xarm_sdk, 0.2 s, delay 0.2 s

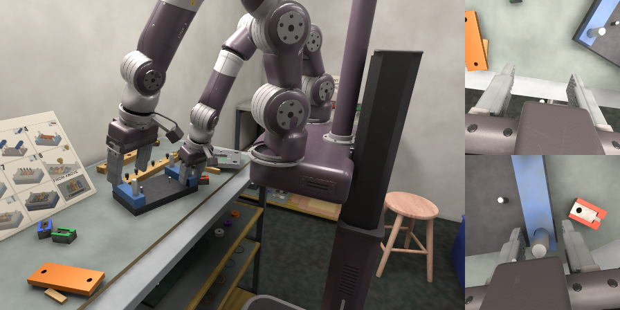R 358 103 62, 31 -11 -94, -32 -95 1, 50. L 338 371 194, 30 0 -96, 0 -100 0, 70. Base. Camera -111 785 462, 40 -84 -36, -90 -44 3
right.set_servo_cartesian([358.3, 103.2, 62.0, 179.6, -19.4, -18.2])
right.set_gripper_position(450)
left.set_servo_cartesian([337.5, 371.2, 193.9, -179.8, -17.2, -0.3])
left.set_gripper_position(631)
base.move(0.0, 0.0, 0.0)

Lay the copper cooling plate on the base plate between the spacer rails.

right.set_servo_cartesian([358.3, 103.4, 73.3, 179.6, -19.4, -18.3])
left.set_servo_cartesian([339.1, 380.4, 190.0, -180.2, -16.5, 0.9])
left.set_gripper_position(667)
